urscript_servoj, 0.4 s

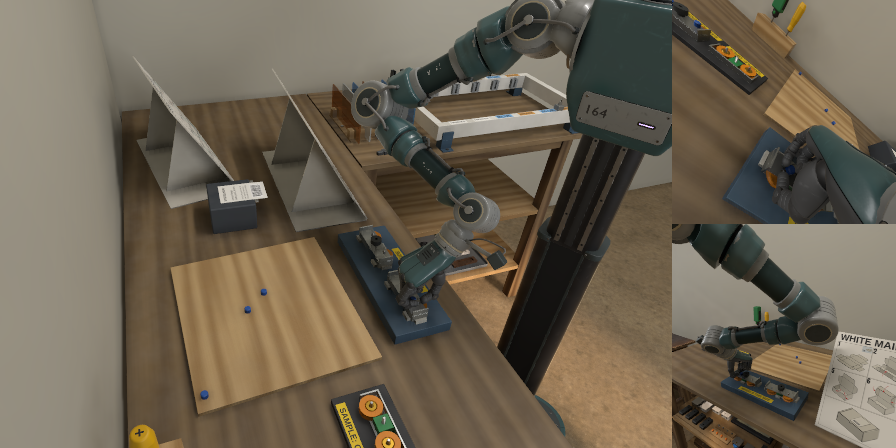R joints 19 53 -79 125 -7 -88 110, 321 -171 41, -1 0 -100, 87 -49 -1, 2, tips 17 34 105, 19 56 106, 6 44 63, -10 42 56, -22 42 51. Torso joints 884. Base. Camera 968 119 754, -63 -49 -60, -64 77 4
servoj([0.3382, 0.9255, -1.3806, 2.1815, -0.1145, -1.5399, 1.9128])
rq_move(250)
set_thumb([0.017, 0.034, 0.105])
set_index([0.019, 0.056, 0.106])
set_middle([0.006, 0.044, 0.063])
set_ring([-0.010, 0.042, 0.056])
set_little([-0.022, 0.042, 0.051])
set_torso([0.884])
set_base([0.000, 0.000, 0.0000])

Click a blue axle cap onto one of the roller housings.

servoj([0.3389, 0.9269, -1.3791, 2.1853, -0.1137, -1.5419, 1.9118])
rq_move(224)
set_thumb([0.017, 0.028, 0.106])
set_index([0.018, 0.065, 0.107])
set_middle([0.006, 0.043, 0.073])
set_ring([-0.010, 0.041, 0.064])
set_little([-0.021, 0.039, 0.057])
set_base([0.000, 0.000, 0.0005])
